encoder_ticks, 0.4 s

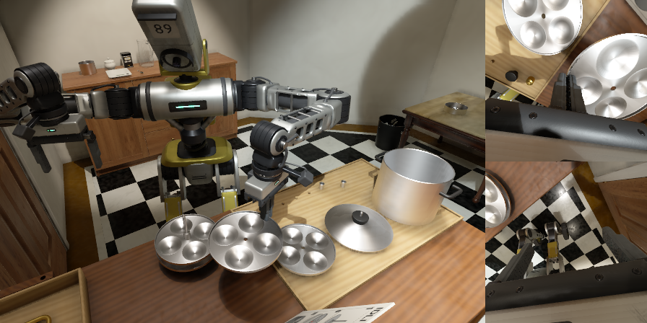R joints 111 67 -79 117 -68 112 -124, 340 -280 258, 0 0 -100, 0 -100 0, 110. L joints 99 39 -91 92 97 -95 98, 477 178 156, 0 1 -100, 70 -72 -1, 4. Torso joints 345. Base. Camera 968 60 638, -83 11 -55, 14 99 -2
3308,2806,1149,3380,1278,3326,634,110,3178,2495,1015,3099,3155,965,3158,4,345,0,0,2048

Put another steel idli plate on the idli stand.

3308,2806,1150,3380,1278,3325,634,110,3215,2320,1059,3006,3193,920,3251,0,345,0,0,2048
